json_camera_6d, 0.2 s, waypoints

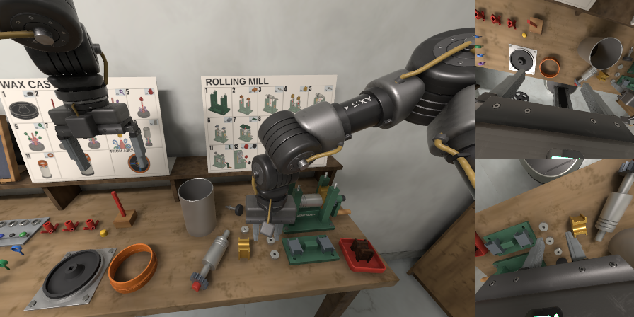R 74 200 463, 1 85 52, -100 0 1, 43. L -268 9 382, 0 85 52, 100 -5 8, 110. Base. Camera 498, 0 -85 -52
{"right": {"position": [0.074, 0.200, 0.463], "rotation": [-0.006, 0.520, -0.854, -1.000, 0.002, 0.009], "gripper": 0.043}, "left": {"position": [-0.268, 0.009, 0.382], "rotation": [-0.097, -0.516, 0.851, 0.995, -0.050, 0.083], "gripper": 0.110}, "base": [0.000, 0.000, 0.000]}

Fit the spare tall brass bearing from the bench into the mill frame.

{"right": {"position": [0.029, 0.203, 0.466], "rotation": [0.002, 0.520, -0.854, -1.000, 0.006, 0.001], "gripper": 0.043}, "left": {"position": [-0.268, 0.009, 0.381], "rotation": [-0.097, -0.516, 0.851, 0.995, -0.051, 0.083], "gripper": 0.110}, "base": [0.000, 0.000, 0.000]}
